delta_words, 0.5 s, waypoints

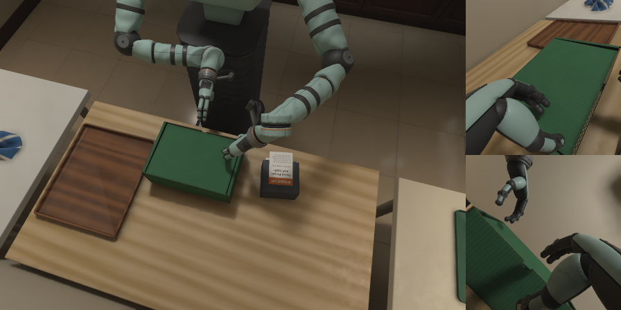R -109 793 488, -12 75 -66, -13 -67 -73, 66, tips 13 0 105, 18 79 105, 3 79 105. L -15 766 361, -20 87 46, 71 -19 68, 41, tips 12 -12 104, 20 -67 105, 6 -65 105. Base. Camera 903, -2 92 39, 100 2 0

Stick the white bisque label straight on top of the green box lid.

R left 47 up 17 away 6 tipaway 0 open 1t500500500i499500500m500501500 L right 46 down 9 away 9 tipnear 18 ccw 12 close 20t501484498i499509500m500508499 B500500500
